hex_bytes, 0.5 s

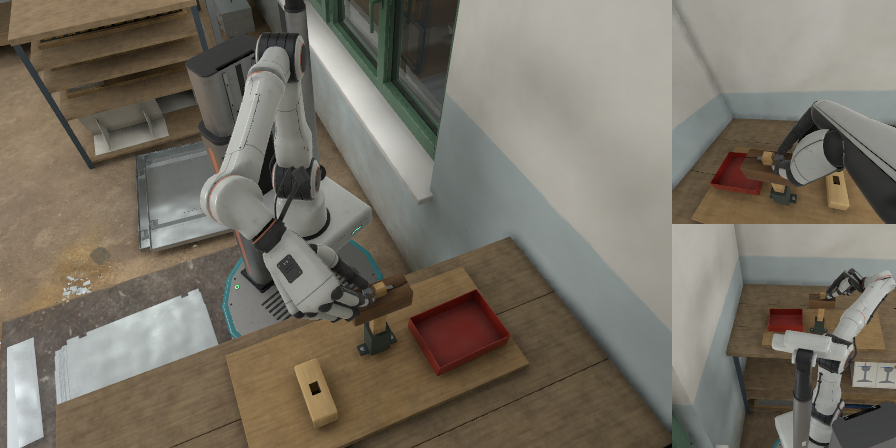R 17 753 450, 64 75 19, 29 -1 -96, 1, tips 21 49 177, 22 82 179, 9 62 106, -14 57 94, -30 56 85. Camera 1031, -3 78 63, 100 4 0

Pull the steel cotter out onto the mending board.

6AF82A6CA800800800FFF81389E7C481E75D7B97FC7FE7928088037A180D80E7A9
